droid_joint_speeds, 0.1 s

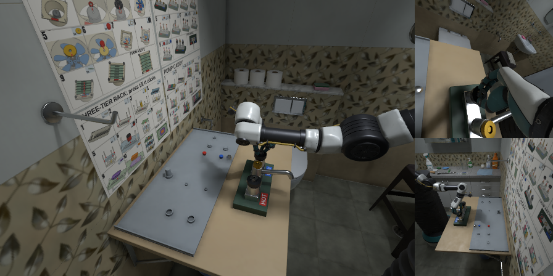R joints 42 18 47 -17 -112 124, 455 -488 129, 1 -1 -100, -79 -61 0, 19, tips 13 29 124, 24 62 125, 6 63 125, -10 43 56, -22 42 51. Torso joints 412. Base. Camera 594 200 638, 9 -83 -55, -100 -8 -3

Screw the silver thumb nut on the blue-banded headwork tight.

[-0.64, 0.01, 1.04, -0.23, 0.32, -1.26, 0.76, 0.000, 0.000, 0.000, 0.000, 0.000, 0.000, 0.000, 0.000, 0.000, 0.000, 0.000, 0.000, 0.000, 0.000, 0.000, 0.000, 0.000, 0.000, 0.00]
